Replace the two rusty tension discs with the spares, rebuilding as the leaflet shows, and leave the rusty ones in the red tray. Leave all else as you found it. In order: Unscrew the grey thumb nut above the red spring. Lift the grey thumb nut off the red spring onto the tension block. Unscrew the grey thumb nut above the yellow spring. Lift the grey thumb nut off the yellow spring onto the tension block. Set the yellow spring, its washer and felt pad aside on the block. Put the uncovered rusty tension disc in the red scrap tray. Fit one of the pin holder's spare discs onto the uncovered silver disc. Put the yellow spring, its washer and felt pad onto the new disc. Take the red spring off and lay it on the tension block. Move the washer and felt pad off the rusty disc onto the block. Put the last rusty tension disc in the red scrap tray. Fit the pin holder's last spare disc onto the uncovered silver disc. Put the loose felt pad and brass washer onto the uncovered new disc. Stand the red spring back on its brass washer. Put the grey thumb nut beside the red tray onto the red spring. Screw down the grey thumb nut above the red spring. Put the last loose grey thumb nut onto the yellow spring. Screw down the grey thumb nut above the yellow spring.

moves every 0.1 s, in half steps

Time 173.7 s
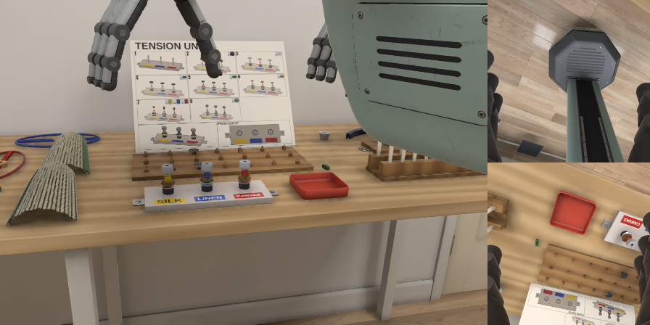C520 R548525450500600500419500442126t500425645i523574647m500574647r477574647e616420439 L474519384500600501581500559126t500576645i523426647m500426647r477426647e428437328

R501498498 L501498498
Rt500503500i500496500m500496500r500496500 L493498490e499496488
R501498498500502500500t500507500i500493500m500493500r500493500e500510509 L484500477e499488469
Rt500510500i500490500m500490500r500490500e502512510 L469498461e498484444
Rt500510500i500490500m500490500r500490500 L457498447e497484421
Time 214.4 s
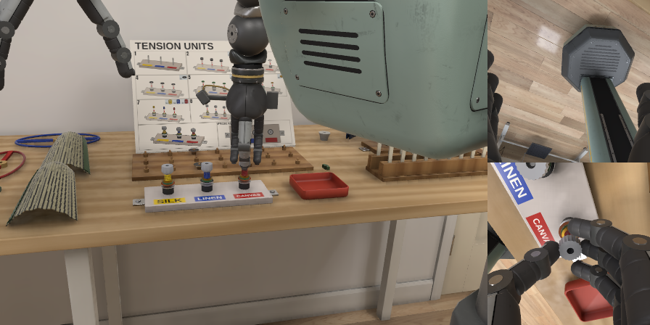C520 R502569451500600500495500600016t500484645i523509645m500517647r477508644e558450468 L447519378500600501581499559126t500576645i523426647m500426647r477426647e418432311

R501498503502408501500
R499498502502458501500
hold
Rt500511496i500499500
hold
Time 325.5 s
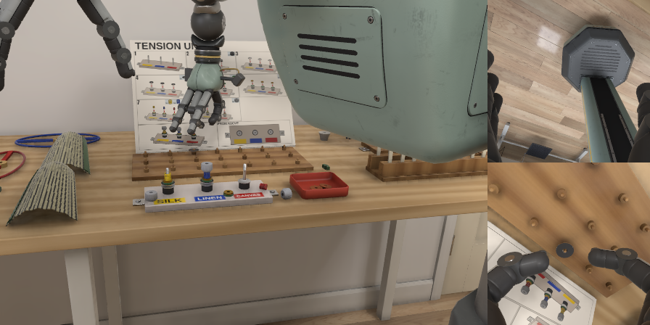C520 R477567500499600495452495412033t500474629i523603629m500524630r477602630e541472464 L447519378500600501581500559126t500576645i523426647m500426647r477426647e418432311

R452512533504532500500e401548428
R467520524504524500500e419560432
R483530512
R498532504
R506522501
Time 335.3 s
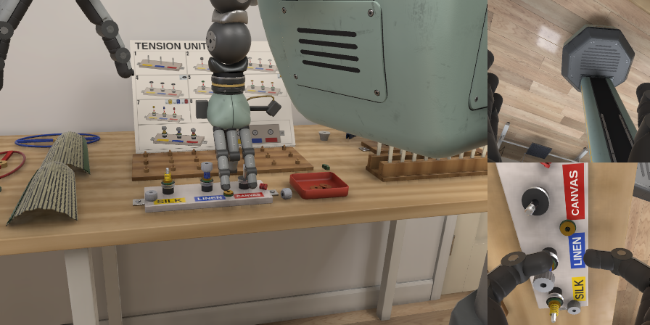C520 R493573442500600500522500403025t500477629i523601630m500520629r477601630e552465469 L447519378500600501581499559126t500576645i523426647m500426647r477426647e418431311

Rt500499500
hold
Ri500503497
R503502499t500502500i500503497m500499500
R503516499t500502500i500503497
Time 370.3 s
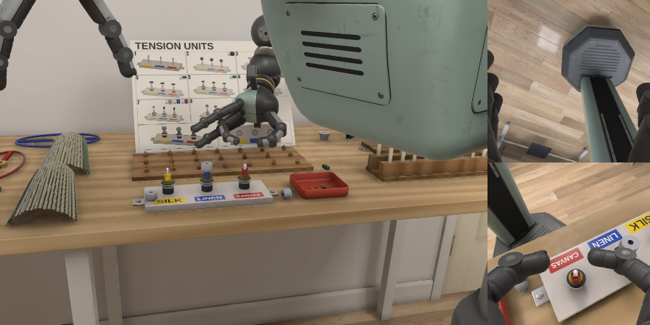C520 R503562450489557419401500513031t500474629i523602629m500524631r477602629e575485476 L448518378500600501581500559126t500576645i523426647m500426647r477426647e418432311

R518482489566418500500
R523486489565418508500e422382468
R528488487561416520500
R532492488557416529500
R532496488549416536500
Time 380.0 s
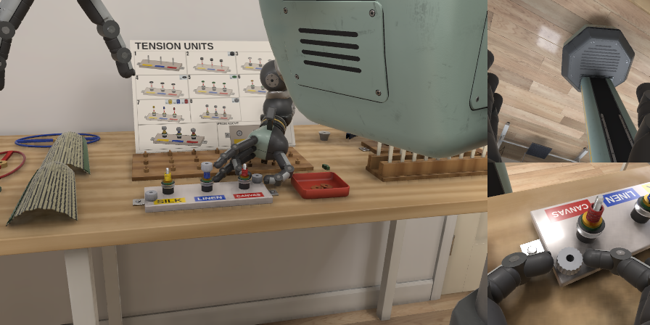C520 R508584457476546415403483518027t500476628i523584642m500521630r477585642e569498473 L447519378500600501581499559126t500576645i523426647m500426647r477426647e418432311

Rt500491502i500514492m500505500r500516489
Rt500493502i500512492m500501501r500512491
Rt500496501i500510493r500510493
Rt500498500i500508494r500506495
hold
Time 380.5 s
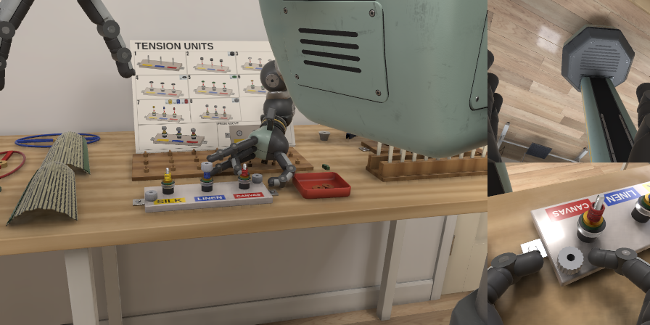C520 R508584457476546415403483518037t500469629i523601630m500524631r477601630e569498473 L447519378500600501581499559126t500576645i523426647m500426647r477426647e418432311

Rt500501500i500502498
R501498498t500502500r500501499
Rt500503500i500501499
Rt500503500
Rt500504500i500503497
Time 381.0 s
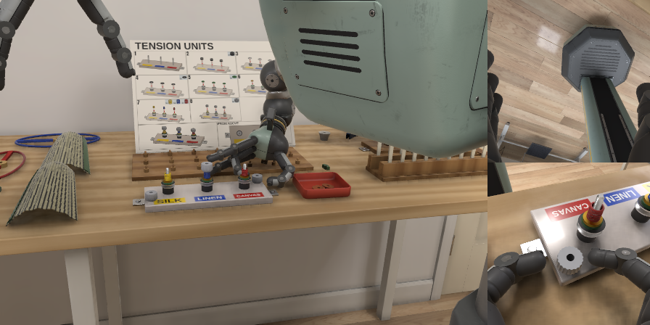C520 R508584457476546415403483518035t500471629i523601631m500524631r477602629e569498473 L447519378500600501581499559126t500576645i523426647m500426647r477426647e418432311

hold
R502496496
hold
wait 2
R501496498
R499490497
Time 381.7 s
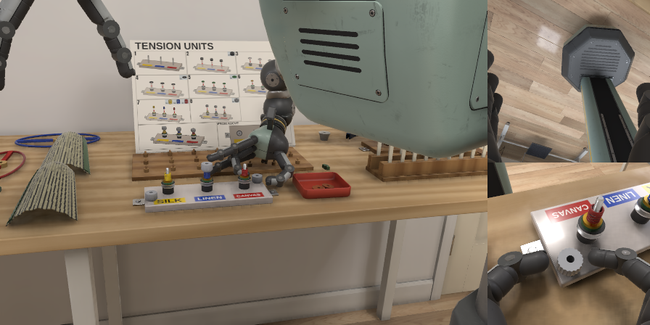C520 R508583457476546415403483518032t500474629i523600631m500524631r477602629e570498473 L447519378500600501581499559126t500576645i523426647m500426647r477426647e418432311

R499476497
R501460498
R501446498508500497500
R502436496519496491500
R502428496541488484500
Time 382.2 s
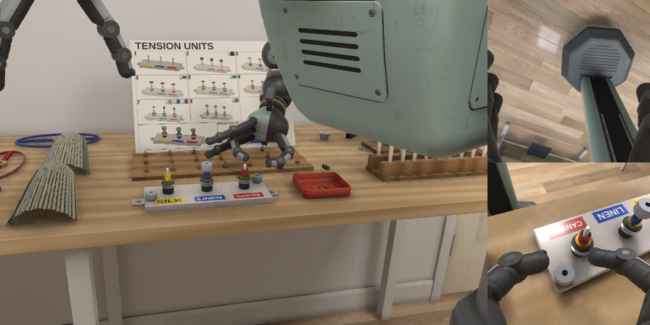C520 R507572457478553418402485516032t500474629i523600631m500524631r477602629e577490476 L447519378500600501581499559126t500576645i523426647m500426647r477426647e418432311

R501430494562476480500
R498448495569456488500e459386494
R496472498566436495500e422388483
R497486501559426506500
R501494503555422515500
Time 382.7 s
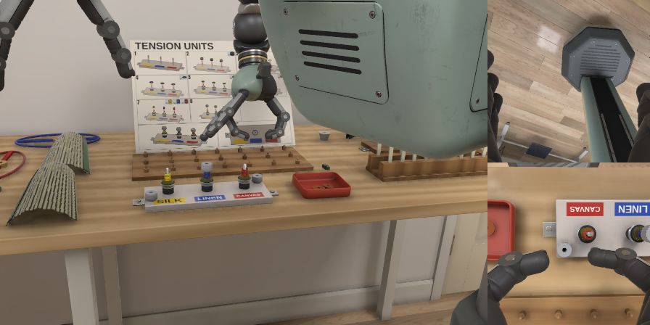C520 R507562457510591461407495465032t500474629i523600631m500524631r477602629e569464474 L447519378500600501581499559126t500576645i523426647m500426647r477426647e418432311

R505498503549424523500
R506498501541430526500
R504498500531444523500
R504498502520462518500
R502498501508480511500
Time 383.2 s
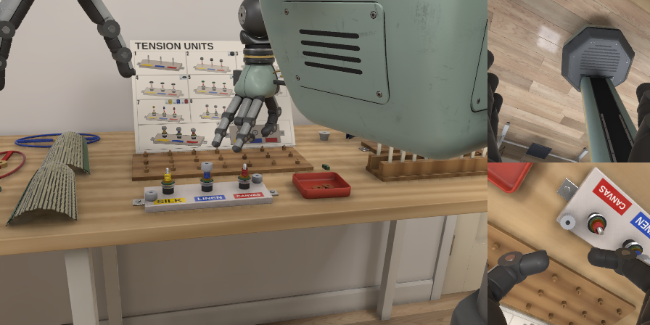C520 R508562459501600499442500418032t500474629i523600631m500524631r477602629e571456473 L447519378500600501581499559126t500576645i523426647m500426647r477426647e418432311

R500498500503494504500
hold
hold
hold
Rt500495505i500499500m500506505r500497503
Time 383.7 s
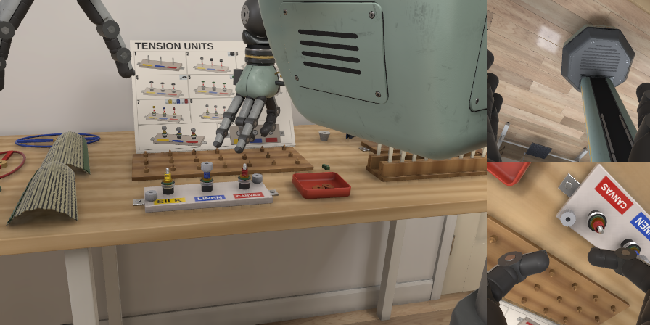C520 R508561459500600500444500417032t500474630i523600631m500524631r477602629e572455473 L447519378500600501581499559126t500576645i523426647m500426647r477426647e418432311

Rt500480515i500492506m500521514r500488509
Rt500466517i500482512m500538516r500478515
Rt500458510i500479511m500542509r500476514
Rr500482509
Rt500481498
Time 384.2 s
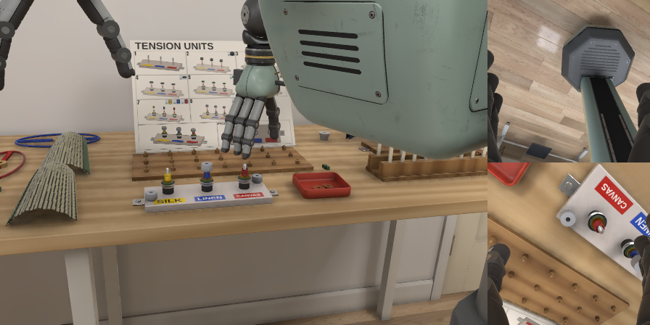C520 R508562459500600500444500417123t500430646i523575647m500571647r477576646e572455473 L447519378500600501581499559126t500576645i523426647m500426647r477426647e418432311

Ri500498500m500504499
Rt500496499m500502500
R503498499500498500500t500501499i500498500m500498500r500497500
R503500499500486500500t500505500i500494500m500494500r500494500
R503500499500472500500t500509500i500491500m500491500r500491500
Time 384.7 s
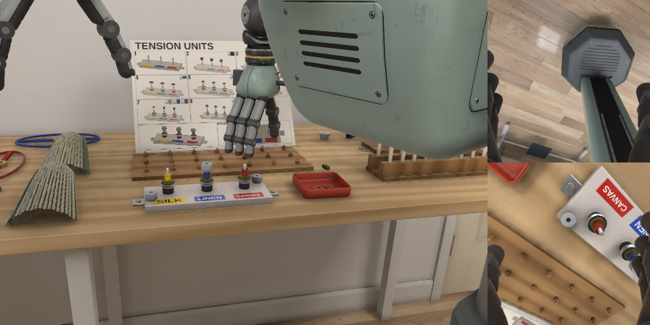C520 R508562459500600500451500413122t500429645i523570647m500569647r477569647e572455473 L447519378500600501581499559126t500576645i523426647m500426647r477426647e418432311

R501500498500454500500t500510500i500490500m500490500r500490500
R501500498499438502500t500510500i500490500m500490500r500490500
R503500499499426502500t500508500i500490500m500489500r500490500
R504500500502422501500t500506500i500489500m500489500r500489500
R503500499502420501500t500506499i500489500m500489500r500489500e490484493
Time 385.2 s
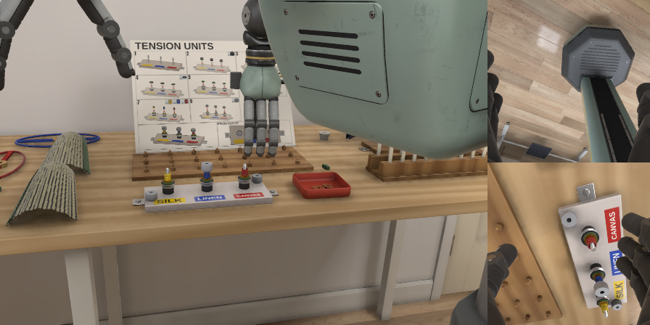C520 R508562459500600500513500401094t500441646i523553647m500553647r477553647e571453473 L447519378500600501581499559126t500576645i523426647m500426647r477426647e418432311

R501500498500418500500t500506499i500489500m500489500r500489500
R501500498500418500500t500507499i500489500m500489500r500489500
R503500499500420500500t500508500i500488500m500488500r500488500e492484494
R503500499499420502500t500509500i500488500m500488500r500488500
R503500499501418503500t500510500i500488500m500488500r500488500e496498498
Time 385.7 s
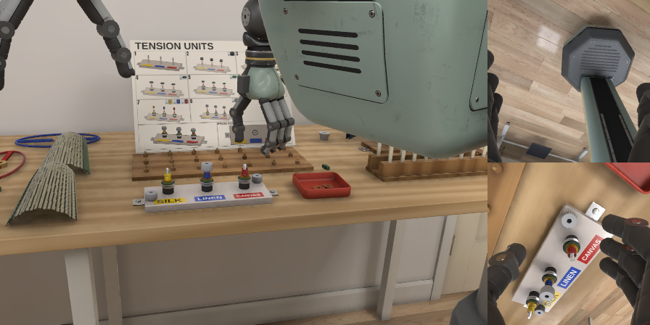C520 R508562459500600500579500438067t500451645i523536647m500536647r477536647e569449471 L447519378500600501581499559126t500576645i523426647m500426647r477426647e418432311

R503500499502418501500t500510500i500488500m500488500r500488500e499508502
R503500499500420500500t500510500i500495500m500495500r500495500
R501500498500420500500t500510500i500495500m500495500r500495500
R501500498499418502500t500511500i500496500r500497500e499506502
R503500499499420502500t500512500i500497500
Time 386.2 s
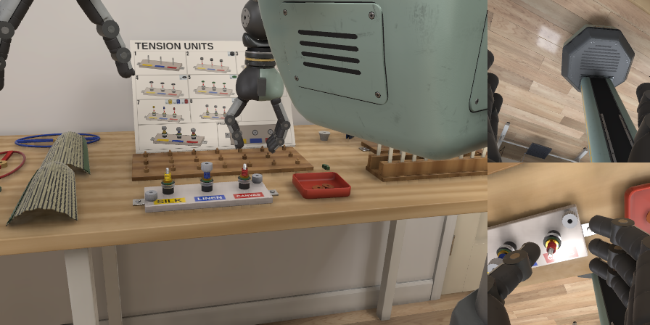C520 R508563459500600499599500510043t500465645i523526647m500526647r477527647e569449471 L447519378500600501581499559126t500576645i523426647m500426647r477426647e418432311

R504500502502420501500t500502500i500498500m500498500r500498500
R503500499502418501500t500506498i500495499m500496499r500495499e497504501
R503500499500418500500t500502500i500499500m500500499r500499500
R503500499500420500500t500503500i500499500m500499500
R501500498499418502500t500508498i500498499m500498499r500498499e499506502
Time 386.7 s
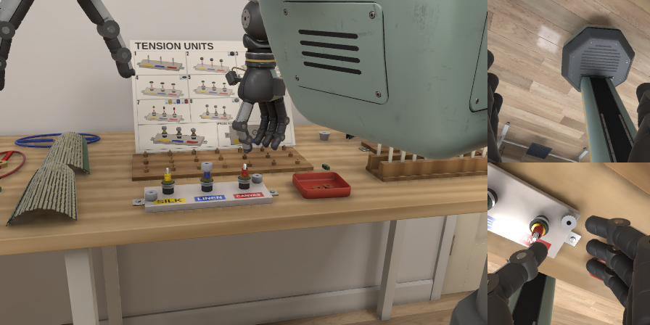C520 R508563459500600500564500577035t500471645i523524647m500524646r477524646e568449470 L447519378500600501581499559126t500576645i523426647m500426647r477426647e418432311

R503500499499418502500t500502500i500502500m500501500r500502500e506516507
R502502501502420501500
R501502498502424501500r500502501
R501506498500434500500
R503520499500454500500
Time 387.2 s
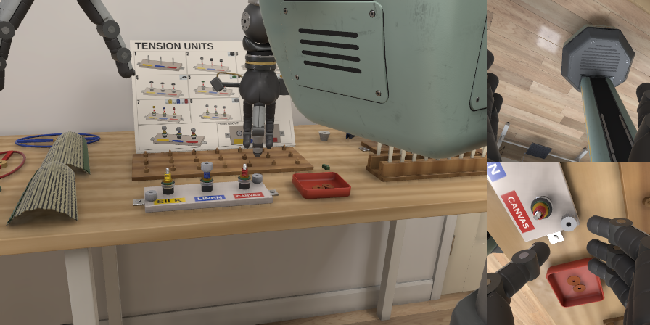C520 R508565459500600500501500600034t500473645i523525646m500525646r477525647e568449470 L447519378500600501581499559126t500576645i523426647m500426647r477426647e418432311

R503532499499474502500
R503534499
R503526499500498500500
R501514498
hold
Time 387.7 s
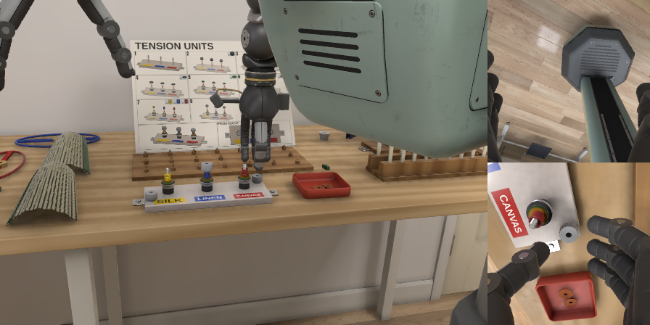C520 R508572459500600500493500600034t500473645i523525646m500525646r477525647e566454471 L447519378500600501581499559126t500576645i523426647m500426647r477426647e418432311

R503498499
hold
hold
hold
R502498501
hold
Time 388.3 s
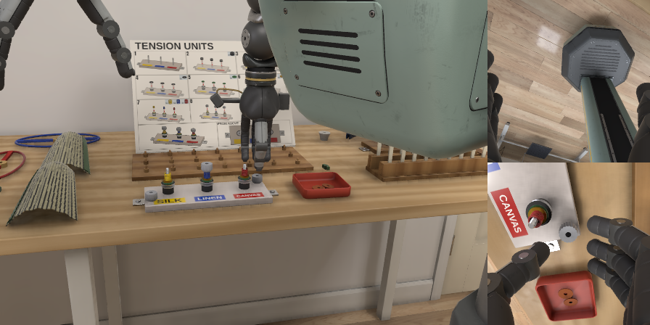C520 R508572459500600500493500600034t500473645i523525646m500525646r477525647e566454471 L447519378500600501581499559126t500576645i523426647m500426647r477426647e418432311

hold
hold
R503512499
R501526498
R501532498
R503530499
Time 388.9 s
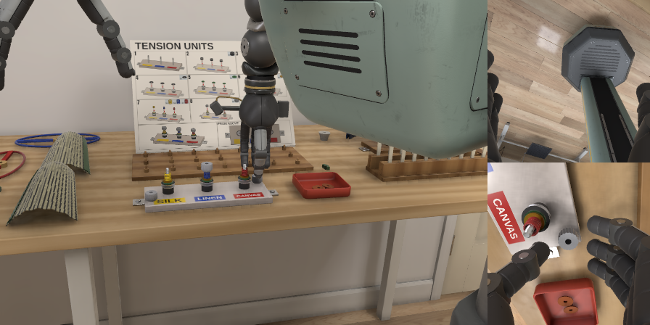C520 R508576459500600500493500600034t500473645i523525646m500525646r477525647e564457472 L447519378500600501581499559126t500576645i523426647m500426647r477426647e418432311

R503524499
R503518499t500501500i500499500m500499500r500498500
R501508498500498500500t500505500i500495500m500496500r500495499
Rt500508500i500492500m500492501r500495500
Rt500504500i500495500m500496500r500495500
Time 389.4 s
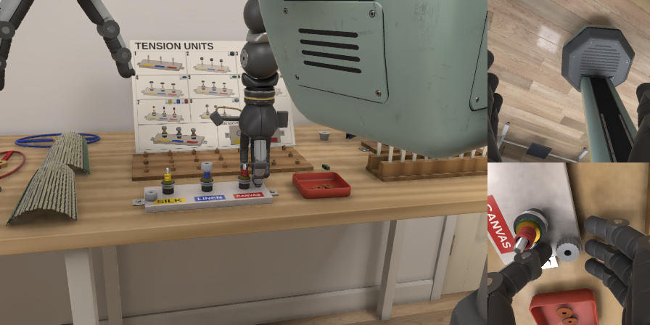C520 R508581459500600500492500600027t500476645i523522646m500522646r477522646e563460472 L447519378500600501581499559126t500576645i523426647m500426647r477426647e418432311

Rt500504500i500495500m500496500r500496500
Rt500504500i500496500m500496500r500495500
Rt500504500
R503498499502502501500t500502500i500499500m500499500r500499500
Rt500507498i500497499m500496499r500497499
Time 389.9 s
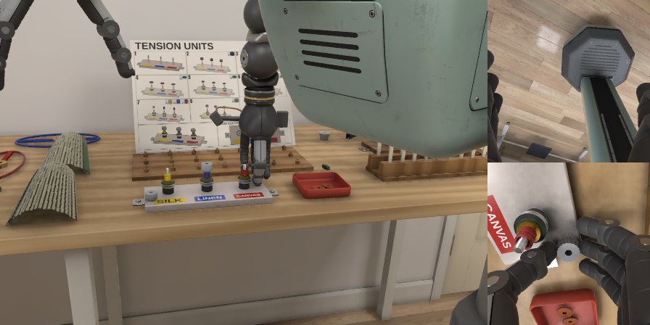C520 R508581459500600500493500600019t500481645i523516646m500517647r477516647e563460472 L447519378500600501581499559126t500576645i523426647m500426647r477426647e418432311

Rt500513495i500494498m500493497r500494498
Rt500514495i500493498m500492497r500494498
R503496499i500494498m500490496r500494498
R503480499t500507497i500497499m500487496r500497499
R503458499t500504498m500489497r500499500
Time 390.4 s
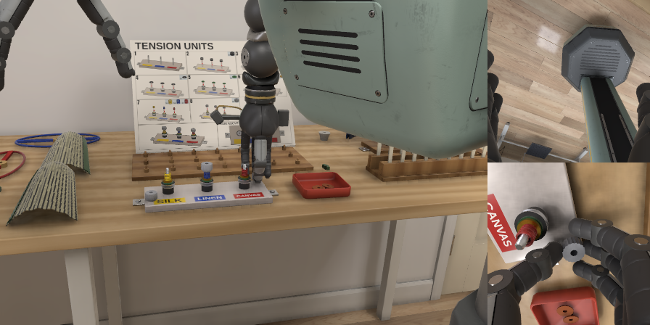C520 R508579459500600500493500600016t500486643i523509644m500520647r477510644e564458472 L447519378500600501581499559126t500576645i523426647m500426647r477426647e418432311

R500432500t500502500i500502501m500490498r500501501
R500418496498498499500t500501500m500492498r500502501
R488430483500490500500t500501500i500503501r500502501e499452484
R477454469500482500500t500501500m500493498r500503501
R470478464500480500500t500501500i500503501m500494498
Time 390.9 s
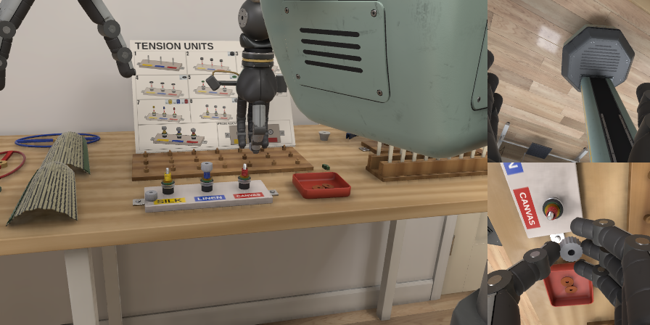C520 R505562456500600500486500599017t500484644i523511645m500519647r477512645e565447469 L448519378500600501581499559126t500576645i523426647m500426647r477426647e418432311

R475492468500484500500t500501500r500502501
R486498482500490500500t500500499m500495499r500502501
Rt500500499m500496499
R503500499i500501501
Rt500503500m500495499
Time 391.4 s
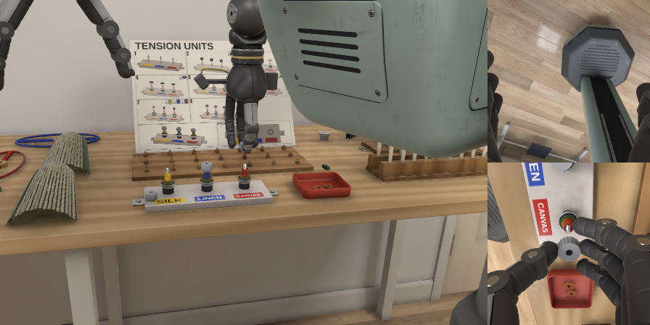C520 R501561452500600500478500598018t500481645i523513646m500517647r477514646e561446467 L447519378500600501581499559126t500576645i523426647m500426647r477426647e418432311

Rt500506499i500498500m500494498r500498499
Rt500507498i500497499m500494498
R503508499t500506498
R503524499t500504499i500499500m500495498
R503530499t500502499i500501500r500501500
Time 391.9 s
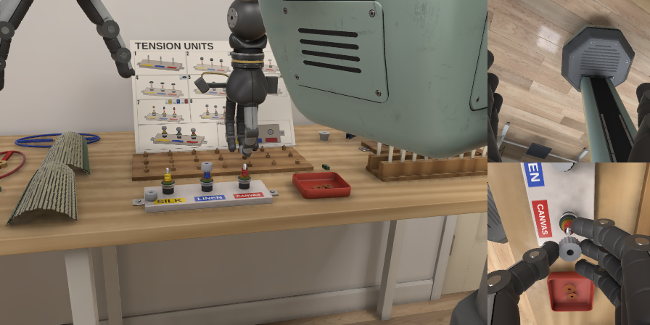C520 R501564452500600500478500598017t500483645i523511646m500518647r477512646e560448468 L447519378500600501581499559126t500576645i523426647m500426647r477426647e418432311

R503526499t500501500m500495499
R503522499r500501501
R501516498t500501500i500501501m500496499
R501510498
R503504499i500501500r500501500
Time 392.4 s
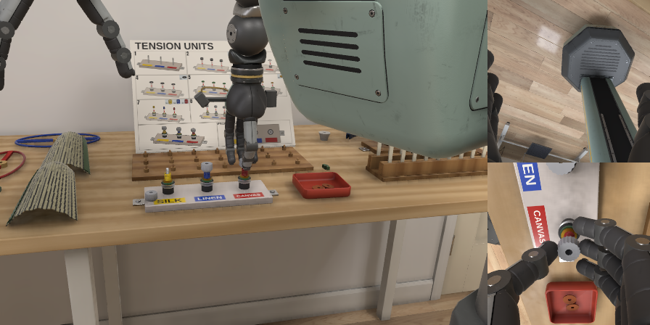C520 R501569452500600500478500598017t500481645i523513647m500517647r477514647e558452468 L447519378500600501581499559126t500576645i523426647m500426647r477426647e418432311

hold
hold
R502500501500550500500t500505498i500499499m500495498r500499499
R502500501498598499500t500510496i500496499m500493498r500496499
R502500501498614499500t500516494i500493498m500490497r500493498e510526511
R502498501500614500500t500516493m500489496r500493498
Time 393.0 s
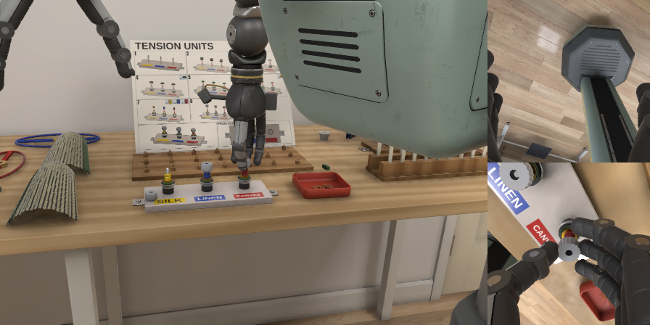C520 R501570452500600499534501594016t500483645i523510645m500517647r477511645e560456470 L447519378500600501581499559126t500576645i523426647m500426647r477426647e418432311

R502498501501618498500
R502498501501618498500t500515494i500498499m500487496
R504498502500614500500t500514495e506520505
R504498502500614500500t500513495
R504498500500616500500t500512495
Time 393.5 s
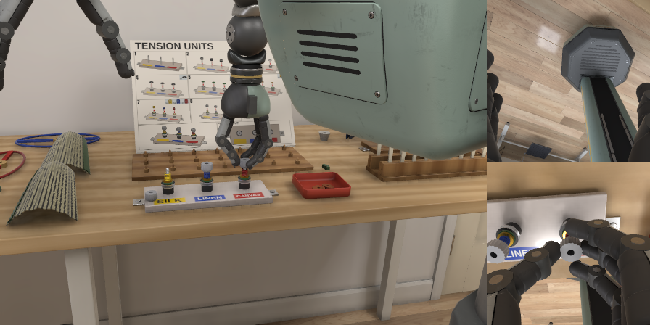C520 R501570452500600500599500511015t500485645i523506644m500518647r477507644e562462472 L447519378500600501581499559126t500576645i523426647m500426647r477426647e418432311

R504500500500618500500t500511496i500501501m500487496r500501501
R504500500500616500500t500510496m500488496
R503498499500616500500t500509497m500489497e503520504
R503500499500614500500t500508497i500501501m500490497r500501500
R501500498498616499500i500501500r500502500e498502499
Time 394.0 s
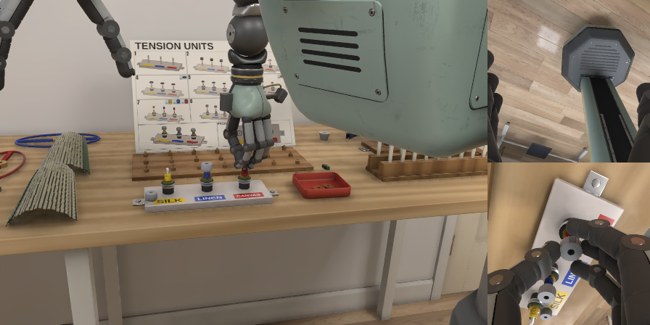C520 R501570452500600500555500417016t500484645i523507645m500518647r477508645e565469474 L447519378500600501581499559126t500576645i523426647m500426647r477426647e418431311

R501500498498618499500t500506497i500502500m500491497e496496498
R501498498500616500500
R501498498500614500500t500506498m500489497e495498497
R501500498500618500500t500509497i500499500m500488497r500499500
R498500499500618500500t500512495i500497499m500487496r500497499e498504499
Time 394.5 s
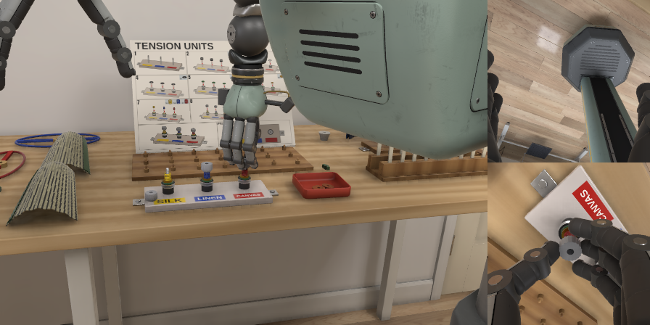C520 R502570452500600500450500413016t500483645i523509645m500517647r477509645e565468474 L447519378500600501581499559126t500576645i523426647m500426647r477426647e418432311

R498500499500616500500t500513495e493494497
R498498499500616500500
R498500499500616500500t500512496e499504502
R499500502500616500500t500511496i500500501m500488496r500501500e496496498
R497498501500616500500t500508497i500501500m500491497
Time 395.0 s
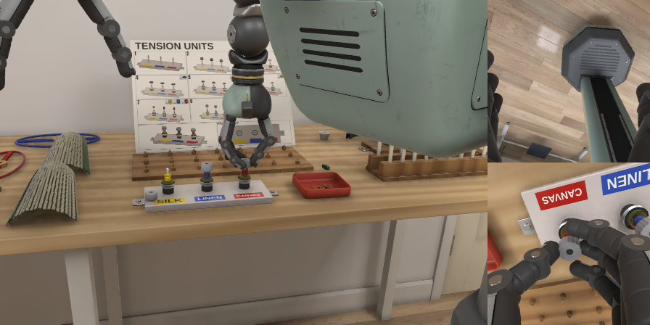C520 R502570452500600500400500505016t500483645i523507644m500517647r477507644e565468474 L447519378500600501581499559126t500576645i523426647m500426647r477426647e418432311

R499500502500616500500t500503499i500501500m500497499r500501500e505518504
R499500502500608500500t500500499m500501500
R499500502500568500500
R500500500500516500500t500500499i500501500m500501500r500501500
R500498500500454500500i500502500m500502500r500502500
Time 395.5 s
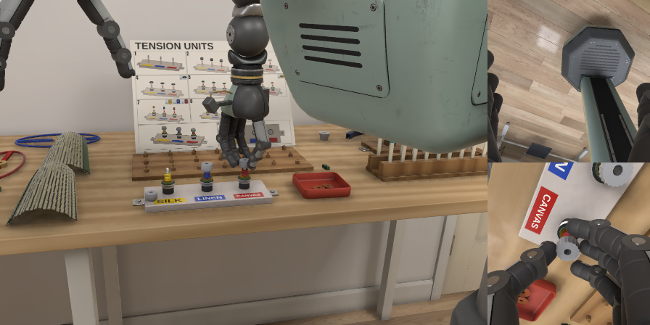C520 R501570452500600500429500570019t500480645i523508644m500518647r477508644e565471475 L447519378500600501581499559126t500576645i523426647m500426647r477426647e418431311

R500498500502406501500t500499500i500504500m500504500r500504500e495482497
R502500501501384503500t500495500i500510501m500506500r500510501
R503498499499382502500t500493500i500512502r500512502e494474495
R503498499500382500500i500510502m500502500r500510502
R503498499502382501500t500498499i500507501m500500499
